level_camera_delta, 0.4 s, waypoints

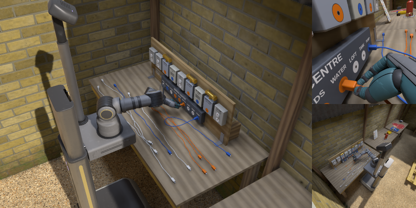R 142 1257 1534, 71 57 40, 49 0 -87, 0, tips 11 32 104, 13 47 105, 5 37 55. Base. Camera 1318, -1 63 78, 100 1 0

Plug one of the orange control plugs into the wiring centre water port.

R484488492500499500534t501475501i499525500m500499506 B500500500
